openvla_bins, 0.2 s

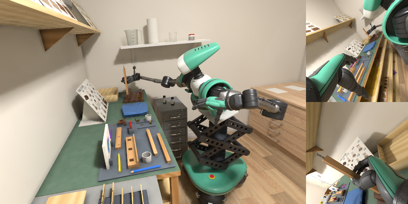R -255 -202 1648, 6 33 -94, -99 12 -2, 12, tips 15 32 124, 24 59 126, 6 60 125, -10 43 56, -20 38 54. L 254 61 839, -28 72 63, 65 63 -43, 96, tips 15 12 123, 21 -106 124, 4 -106 125, -13 -107 122, -28 -104 102. Base. Camera 1315, -8 -94 -34

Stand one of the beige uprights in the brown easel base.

128 131 129 128 128 128 2 128 128 128 128 128 128 128 128 128 128 128 128 128 128 128 128 128 128 128 128 128 255 128 128 128 128 128 128 128 128 128 128 128 128 128 128 128 128 128 128
